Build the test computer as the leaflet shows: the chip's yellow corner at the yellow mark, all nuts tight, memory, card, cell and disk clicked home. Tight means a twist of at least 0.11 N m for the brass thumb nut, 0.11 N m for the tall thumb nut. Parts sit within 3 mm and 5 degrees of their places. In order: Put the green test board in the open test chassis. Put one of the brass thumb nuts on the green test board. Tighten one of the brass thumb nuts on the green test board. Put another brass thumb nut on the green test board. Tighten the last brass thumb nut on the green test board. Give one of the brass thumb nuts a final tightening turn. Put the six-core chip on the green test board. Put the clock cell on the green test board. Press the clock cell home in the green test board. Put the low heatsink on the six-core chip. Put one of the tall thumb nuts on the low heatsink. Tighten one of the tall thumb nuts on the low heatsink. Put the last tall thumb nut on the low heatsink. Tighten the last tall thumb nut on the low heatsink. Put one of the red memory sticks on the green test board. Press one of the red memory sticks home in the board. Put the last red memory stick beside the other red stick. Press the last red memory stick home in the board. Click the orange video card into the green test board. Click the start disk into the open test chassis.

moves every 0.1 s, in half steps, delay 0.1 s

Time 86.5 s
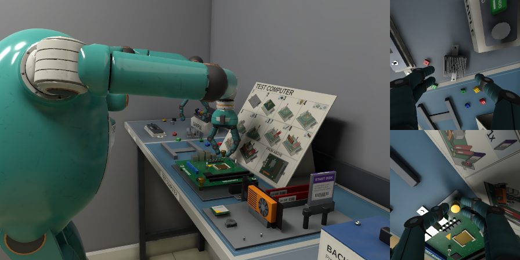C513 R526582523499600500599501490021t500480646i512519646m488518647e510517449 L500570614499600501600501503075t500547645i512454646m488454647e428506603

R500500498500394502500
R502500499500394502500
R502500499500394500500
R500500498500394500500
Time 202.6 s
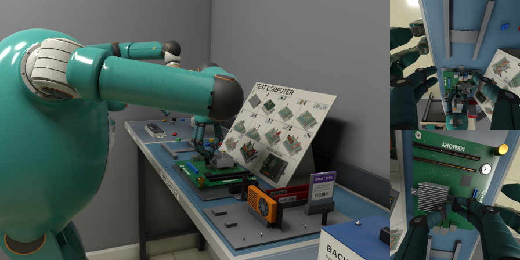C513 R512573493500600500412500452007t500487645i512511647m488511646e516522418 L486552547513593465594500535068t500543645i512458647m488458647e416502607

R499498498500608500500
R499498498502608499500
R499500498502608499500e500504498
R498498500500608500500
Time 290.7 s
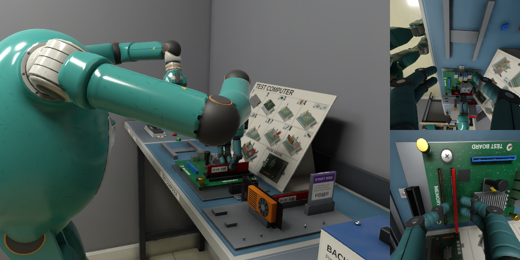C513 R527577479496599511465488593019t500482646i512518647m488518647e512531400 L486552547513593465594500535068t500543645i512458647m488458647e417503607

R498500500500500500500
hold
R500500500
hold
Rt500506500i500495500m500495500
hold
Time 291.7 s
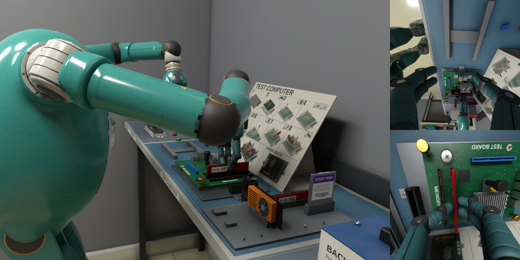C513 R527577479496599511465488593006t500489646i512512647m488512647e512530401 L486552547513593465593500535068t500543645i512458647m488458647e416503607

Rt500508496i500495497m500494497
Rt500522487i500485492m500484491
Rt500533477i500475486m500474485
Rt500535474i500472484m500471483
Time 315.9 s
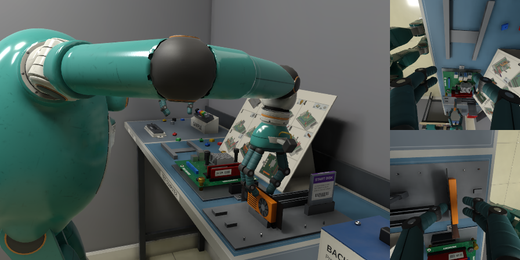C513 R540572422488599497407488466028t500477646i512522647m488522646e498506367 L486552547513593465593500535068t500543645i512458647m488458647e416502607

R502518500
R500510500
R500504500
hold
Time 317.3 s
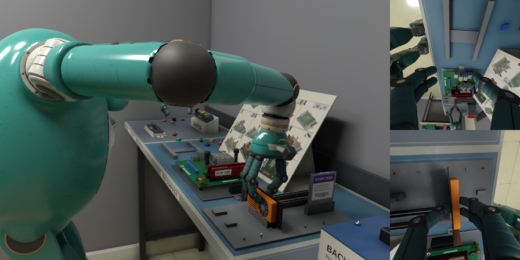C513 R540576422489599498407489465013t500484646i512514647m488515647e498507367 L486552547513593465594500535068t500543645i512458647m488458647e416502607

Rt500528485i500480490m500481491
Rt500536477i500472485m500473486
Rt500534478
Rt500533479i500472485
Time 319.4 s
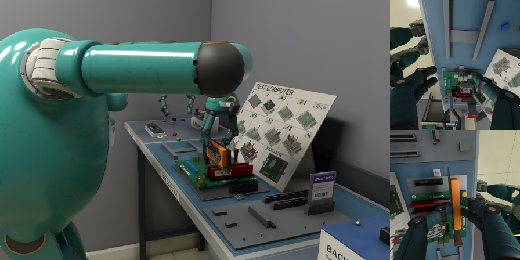C513 R515560464489599497407488465009t500487644i512514646m488514646e511506390 L486552547513593465594500535068t500543645i512458647m488458647e416502607

R446498592
R449500588502500499500
R455504581
R466516562
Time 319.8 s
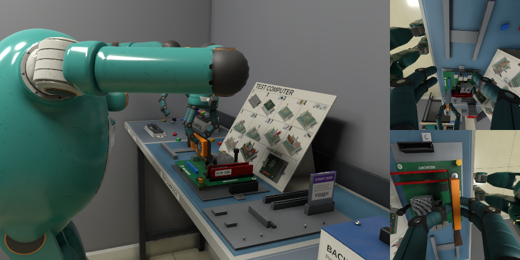C513 R504560484489599497407489465009t500487644i512514646m488514646e516508409 L486552547513593465594500535068t500543645i512458647m488458647e416502607

R476528539
R489530518
R497524503
R500514498
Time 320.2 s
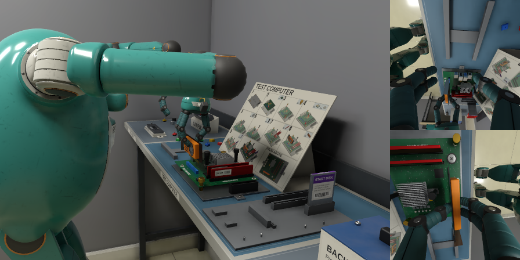C513 R499565492489599498407489465009t500487644i512514646m488514646e517512419 L486552547513593465594500535068t500543645i512458647m488458647e416502607

hold
R500500500
R500500500
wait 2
R498506500498500501500
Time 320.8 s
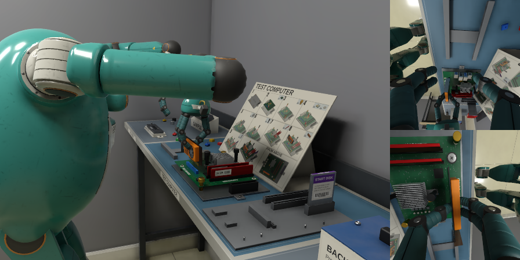C513 R499566491489599498407489465009t500487644i512514646m488514646e517513419 L486552547513593465594500535068t500543645i512458647m488458647e416502607

R496512499497500505500
R496514499497502505500
R498512500t500532480i500471484m500473486
R498508500
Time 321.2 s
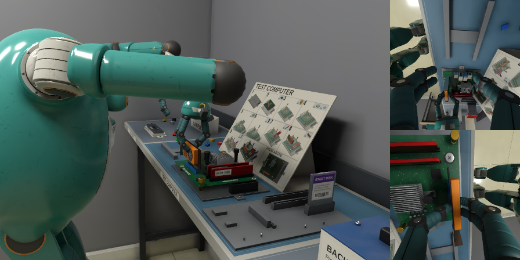C513 R499569491486599496407486466009t500487644i512514646m488514646e517514419 L486552547513593465593500535068t500543645i512458647m488458647e416502607

R500506500
R500506500
R500506502
R500504500
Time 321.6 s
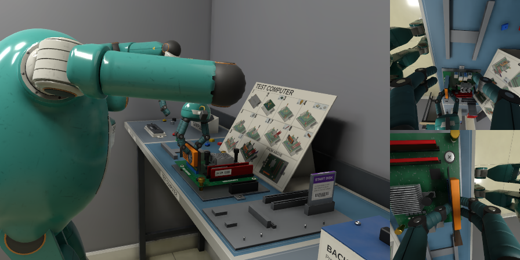C513 R498571491486599496407486466009t500487644i512513646m488514646e516515419 L486552547513593465594500535068t500543645i512458647m488458647e416502607

R500502500
hold
hold
R500500500
hold
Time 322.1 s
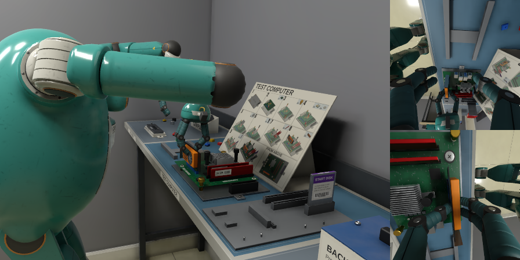C513 R498571491486599496407486466009t500487644i512513646m488514646e516516419 L486552547513593465594500535068t500543645i512458647m488458647e416502607

hold
R500502500
R500504500
R500508500
R500512498
R502516499
R502520499
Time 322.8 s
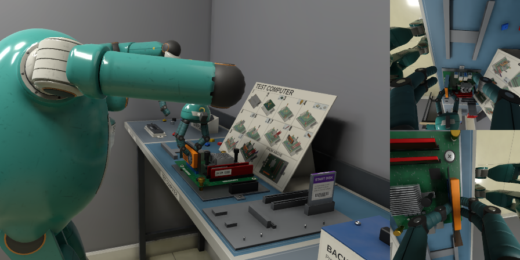C513 R498572491487599496407486466009t500488644i512513646m488514645e516516419 L486552547513593465594500535068t500543645i512458647m488458647e416502607

R502524499t500532479i500472486m500474487
R502528499
R503530497
R503530497
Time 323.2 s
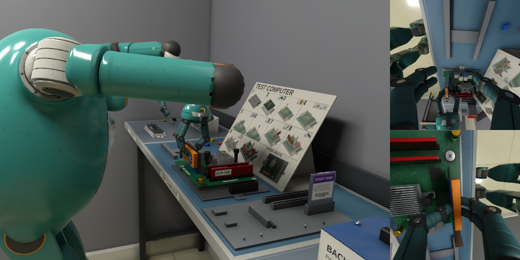C513 R499572491486599497407486466009t500489643i512514646m488515645e516516419 L486552547513593465594500535068t500543645i512458647m488458647e416503607

R500530498
R500532498498500500500
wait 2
R500522498
R499516498
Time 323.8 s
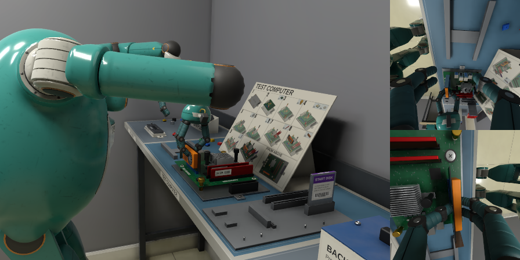C513 R499572491486599496407486466009t500489643i512515646m488515645e516516419 L486552547513593465594500535068t500543645i512458647m488458647e417503607

R498512500
R498508500
R498504500
R498500500
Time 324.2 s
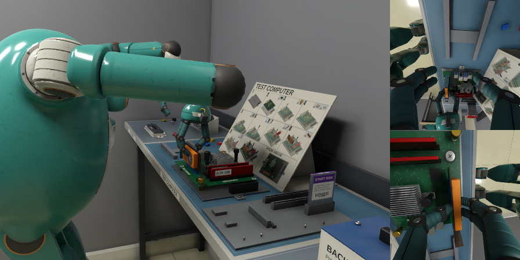C513 R499572491486599496407486466009t500489643i512514646m488515645e516516419 L486552547513593465593500535068t500543645i512458647m488458647e417503607

R498496500
R498496500
R498496500
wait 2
Rt500526485i500479490m500480491
Rt500509496i500492497m500493497
Rt500499500i500501500m500501500
Rt500498500i500502500m500502500
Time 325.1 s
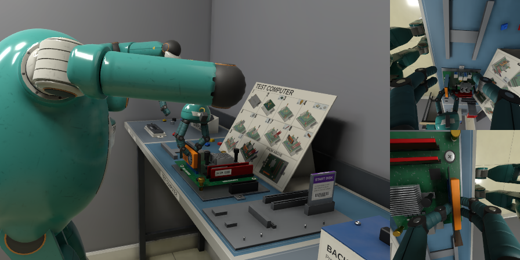C513 R498572491486599496407486466010t500487644i512514646m488514645e516516419 L486552547514593465594500535068t500543645i512458647m488458647e416502607

Ri500502500m500502500
hold
Rt500501499
Rm500499500
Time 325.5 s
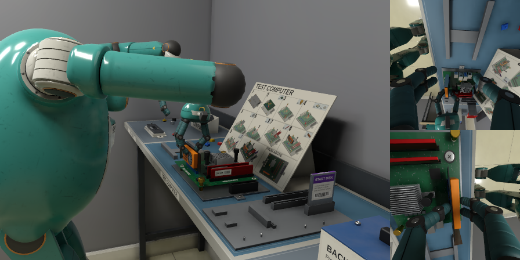C513 R498571491487599496407486466015t500484644i512516646m488517646e516515419 L486552547513593465594500535068t500543645i512458647m488458647e416502607

R500496500
R500474500t500501499
R502452500
R507442496500496500500
R516444487500490500500t500498501i500501500
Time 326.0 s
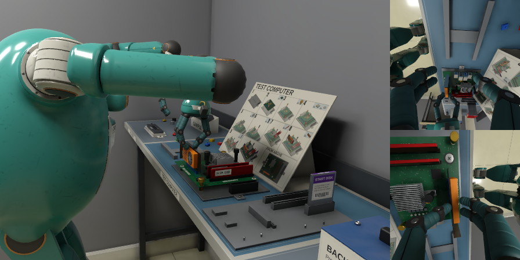C513 R499565491487599496407486466014t500485644i512516646m488516646e517512420 L486552547513593465594500535068t500543645i512458647m488458647e416502607

R534458471502480500500t500497502m500501501
R552476459502470499500t500496502m500502501
R559492453502466499500i500501500
R559500453502466499500
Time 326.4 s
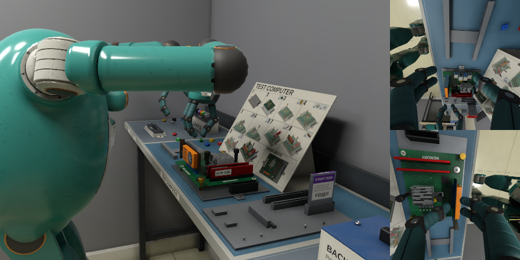C513 R506556486488599495413487452017t500483645i512517646m488517646e517507414 L486552547513593465594500535068t500543645i512458647m488458647e416502607

R559502453500466498500
R559500453500466498500
R557500455500466498500
R557502453500464498500
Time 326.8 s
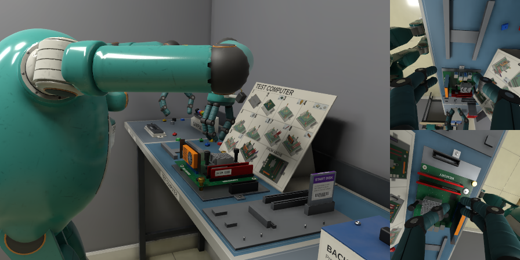C513 R519556475490599494428489431019t500481645i512518646m488518647e515507405 L486552547513593465593500535068t500543645i512458647m488458647e416502607

R559502453500464498500
R559500453500464498500
R559500453500464498500
R559502453500464498500
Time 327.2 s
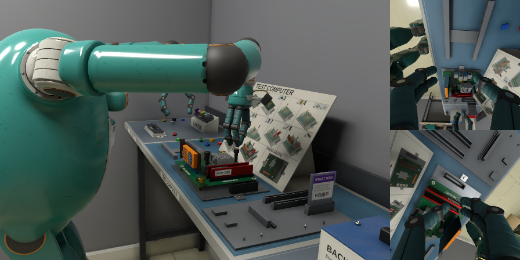C513 R532556465493600493449491414019t500481645i512518646m488518647e514506398 L486552547513593465593500535068t500543645i512458647m488458647e416502607

R559502453500464498500
R559500455500466498500
R559500453498466500500
R557502453498464500500
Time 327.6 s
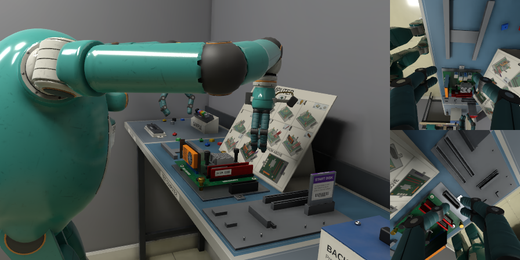C513 R547556453497600493477492403019t500481645i512518646m488518647e512506393 L486552547513593465593500535068t500543645i512458647m488458647e416502607

R559502453499464498500
R559500453499464498500
R557500455498466500500
R557500455498466500500
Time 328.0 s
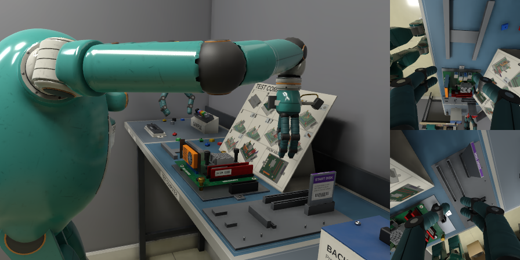C513 R559557444500600491500491400019t500481645i512518646m488518647e512505391 L486552547513593465593500535068t500543645i512458647m488458647e416502607

R556502456498466500500
R549502461498470500500
R541502467498474500500
R533504475499480498500
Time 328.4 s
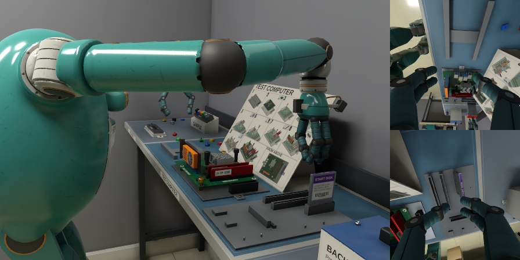C513 R571557435502600491524490403019t500481645i512518646m488518647e512505393 L486552547513593465593500535068t500543645i512458647m488458647e416502607

R520508486499488498500
R508512494500494500500
R503510497
hold
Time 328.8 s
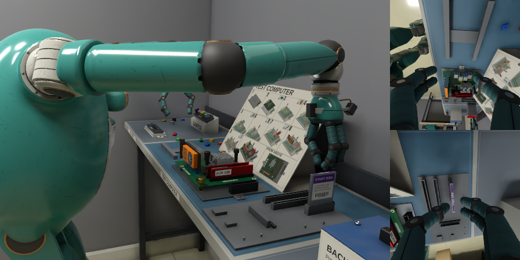C513 R576559431503599490534490407019t500481645i512518646m488518647e513506394 L486552547513593465594500535068t500543645i512458647m488458647e416502607

R500502500
hold
hold
hold
R505518505498498500500
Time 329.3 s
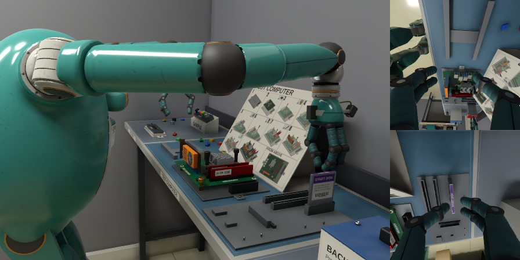C513 R576559431503599491534490407019t500481645i512518646m488518647e513506394 L486552547513593465594500535068t500543645i512458647m488458647e416502607

R508538510
R506548510
R503548503
R500546500500498500500
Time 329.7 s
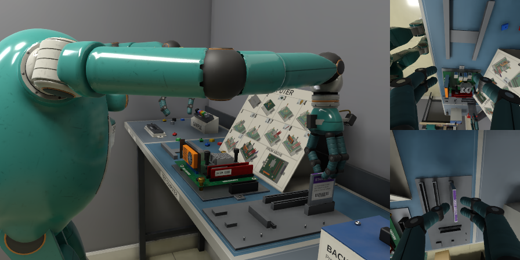C513 R577566432504599490535489407019t500481645i512518646m488518647e513509396 L486552547513593465593500535068t500543645i512458647m488458647e416502607

R498544500
R500538500
R500530500
R500516500
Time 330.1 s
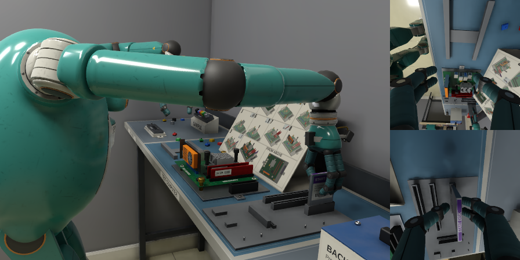C513 R577576432504599490536489407019t500481645i512518646m488518647e513514396 L486552547513593465594500535068t500543645i512458647m488458647e416502607

hold
hold
Rt500504500i500496500m500496500
Rt500505500i500495500m500495500
Rt500505500m500495500
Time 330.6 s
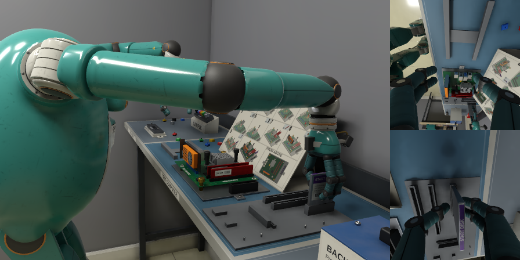C513 R577578432504599490536489407018t500482645i512517646m488517647e513515396 L486552547513593465594500535068t500543645i512458647m488458647e416502607

Rt500505500i500495500m500495500
Rt500505500i500495500m500495500
Rt500505500i500495500m500495500
Rt500503500i500495500m500497500
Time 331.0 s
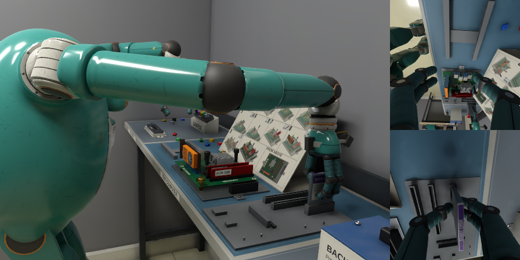C513 R577578432504599490536489407006t500488645i512512647m488511647e513515396 L486552547513593465593500535068t500543645i512458647m488458647e416502607

R500502500t500507497i500495498m500494498
Rt500520489i500484492m500484492
Rt500531478i500475485m500475485
R500500500t500533476i500473484m500473484
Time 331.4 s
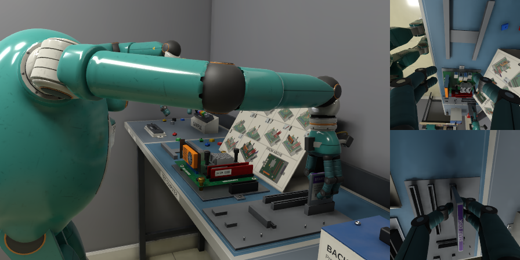C513 R577578432504599490536489407001t500491645i512509646m488509647e513515396 L486552547513593465593500535068t500543645i512458647m488458647e416502607

Rt500533477m500473484
Rt500532478
hold
hold
R500486500
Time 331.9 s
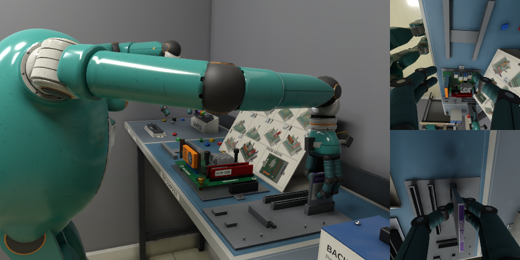C513 R577578432504599490536489407000t500492644i512509646m488509646e513515396 L486552547513593465594500535068t500543645i512458647m488458647e416502607

R500470500
R500458500
R495458503
R472468520
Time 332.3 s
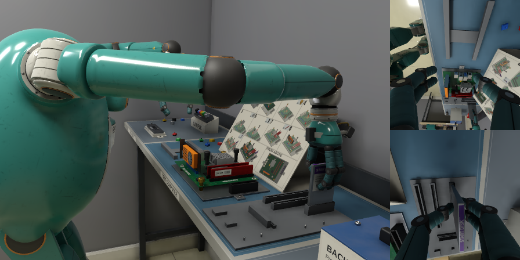C513 R577571432504599490536489407000t500492644i512509646m488509646e513512396 L486552547513593465594500535068t500543645i512458647m488458647e416502607

R445478540
R427490552
R417496558
R413500559
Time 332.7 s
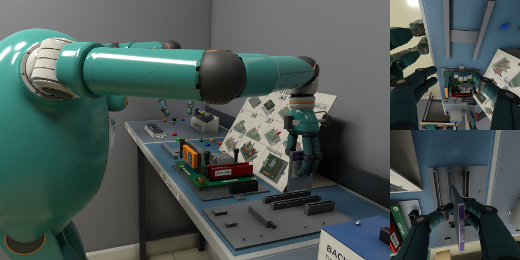C513 R564567441504599489536489407000t500492644i512509646m488509646e512509392 L486552547513593465594500535068t500543645i512458647m488458647e416502607

R415500559
R417500558
R423500553e505498512
R435502545e505498514
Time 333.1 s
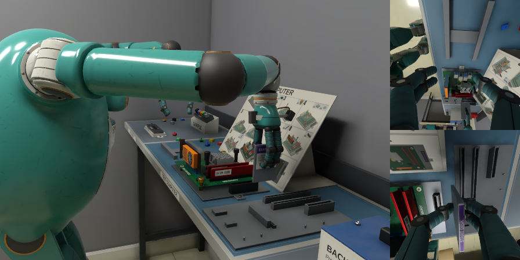C513 R545567454504599489536488407000t500492644i512509646m488509646e512510391 L486552547513593465594500535068t500543645i512458647m488458647e416502607

R452504535
R472506522
R487514509
R495510503
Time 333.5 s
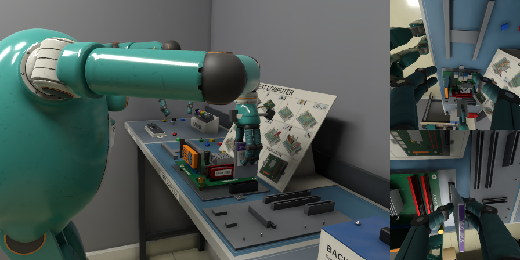C513 R536568460504599489536489407000t500492644i512509646m488509646e513510394 L486552547513593465594500535068t500543645i512458647m488458647e416502607

R498504501
hold
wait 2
R500506498500502500500
R499510496
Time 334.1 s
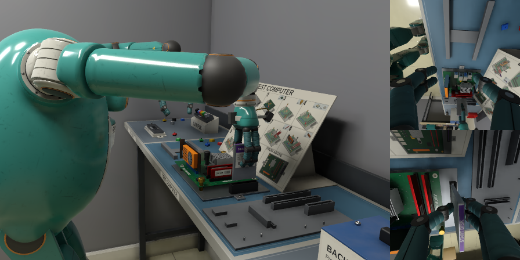C513 R536569460503599489536489407000t500492644i512509646m488509646e513511395 L486552547513593465594500535068t500543645i512458647m488458647e416502607

R499512498
R498510500
R500508500
R500506500
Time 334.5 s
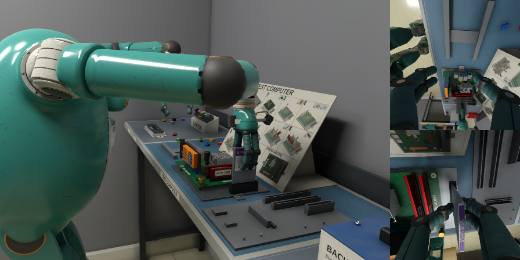C513 R535572460503599489535489407000t500492644i512509646m488509646e513512394 L486552547513593465594500535068t500543645i512458647m488458647e416502607

R500504500
hold
hold
R500506500
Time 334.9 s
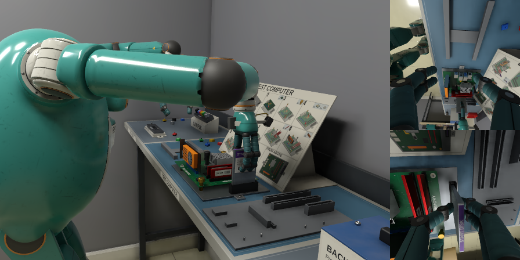C513 R535573460503599489535489407000t500492644i512509646m488509646e513513394 L486552547513593465594500535068t500543645i512458647m488458647e416502607

R500512500
R500514500
R500512500
R500514500
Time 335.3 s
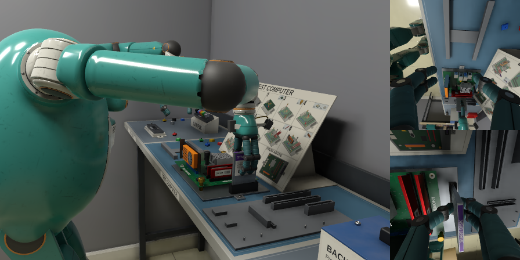C513 R535575460503599489535489407000t500492644i512509646m488509646e513514394 L486552547513593465594500535068t500543645i512458647m488458647e416502607

R500514500
R500512500t500531479i500472484m500472484
R500508500
R500508502
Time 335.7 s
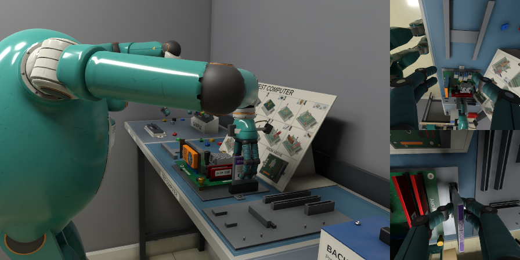C513 R536578460503599489535489407000t500492644i512509646m488509646e513515394 L486552547513593465594500535068t500543645i512458647m488458647e416502607

R498512500
R498518500
R498522500
R498524500t500532478i500473485
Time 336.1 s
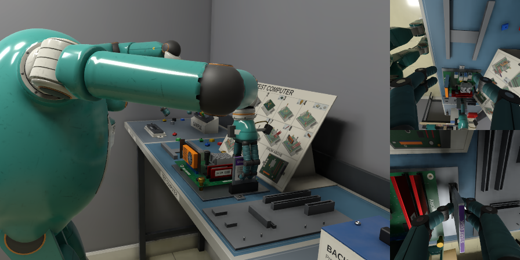C513 R536578460504599489535489407000t500492644i512509646m488509646e513515394 L486552547513593465594500535068t500543645i512458647m488458647e416502607

R498528500
R498532500
R498534500
R500534500
R500536500
hold
R504502501500500500500 L506502501
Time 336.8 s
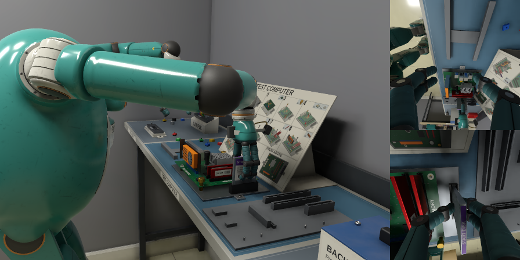C513 R535579460505599489535488407000t500494643i512510646m488510646e513516395 L486552547513593465594500535068t500543645i512458647m488458647e417503607

hold
hold
hold
L500500500
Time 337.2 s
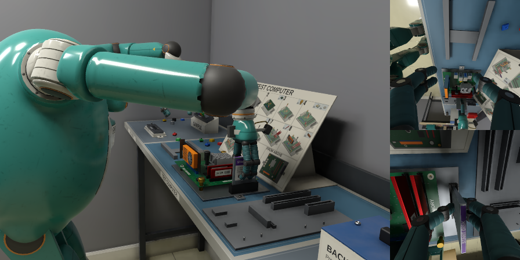C513 R535578460504599489535488407000t500493643i512510646m488510646e513516395 L486552547513593465594500535068t500543645i512458647m488458647e417503607

R504504501
R502504500
R500502500
hold
R502500499501500502500
hold
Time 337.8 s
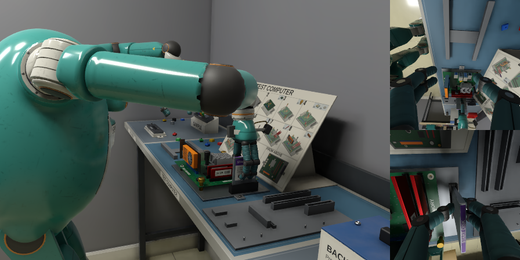C513 R535578460505599489535488407000t500493643i512510646m488510646e513515394 L486552547513593465593500535068t500543645i512458647m488458647e416503607

R502498499
hold
R500498500i500473485m500472485
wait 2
R502498500500500502500t500522487i500482491m500481491
Rt500505497i500495498m500495498
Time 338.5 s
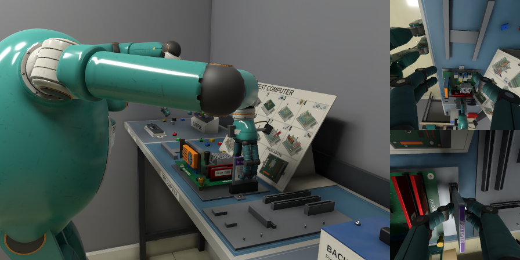C513 R535578460504599490535489407000t500493644i512510646m488510646e513515394 L486552547513593465594500535068t500543645i512458647m488458647e416503607

R500500500t500499500i500501500m500501500
R500496500t500498500i500502500m500502500
R500476500t500498500i500503500m500503500
R500452500t500496500i500505500m500505500
